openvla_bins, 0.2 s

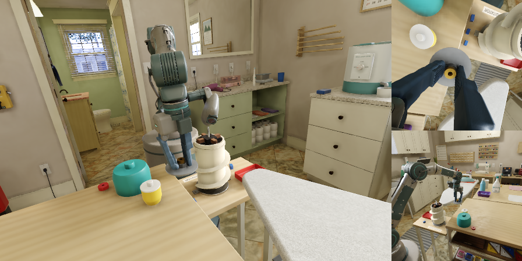R -28 85 543, 13 92 37, 87 -29 39, 26. Camera 481, -9 -94 -34

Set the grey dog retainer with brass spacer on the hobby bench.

113 162 106 128 128 128 35
